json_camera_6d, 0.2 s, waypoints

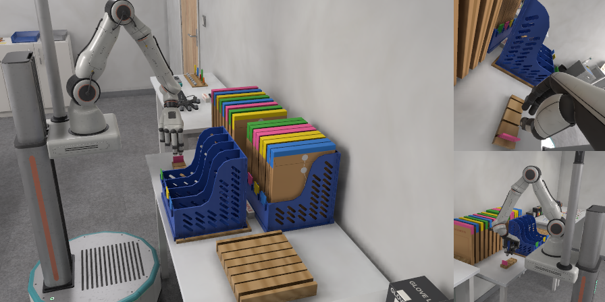R -227 -6 2022, 0 92 40, 12 40 -91, 15, tips 21 48 176, 33 84 178, 9 84 178, -14 57 93, -30 56 84. Base. Camera 958, 0 -91 -42
{"arm": {"position": [-0.227, -0.006, 2.022], "rotation": [0.993, -0.047, 0.110, 0.119, 0.396, -0.911], "gripper": 0.015, "thumb": [0.021, 0.048, 0.176], "index": [0.033, 0.084, 0.178], "middle": [0.009, 0.084, 0.178], "ring": [-0.014, 0.057, 0.093], "little": [-0.030, 0.056, 0.084]}, "base": [0.000, 0.000, 0.000]}

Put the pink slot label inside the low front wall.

{"arm": {"position": [-0.230, -0.005, 2.057], "rotation": [0.973, -0.102, 0.205, 0.229, 0.405, -0.885], "gripper": 0.015, "thumb": [0.021, 0.048, 0.176], "index": [0.033, 0.084, 0.178], "middle": [0.009, 0.084, 0.178], "ring": [-0.014, 0.057, 0.093], "little": [-0.030, 0.056, 0.084]}, "base": [0.000, 0.000, 0.000]}
